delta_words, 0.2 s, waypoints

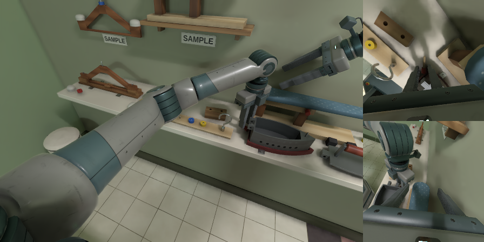R 381 285 582, -58 69 43, 41 -21 89, 96. L 266 472 534, 5 100 4, 86 -7 51, 28. Base. Camera 1323, 0 65 76, 100 0 0

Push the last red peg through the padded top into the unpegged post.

R right 0 L right 2 down 11 near 1
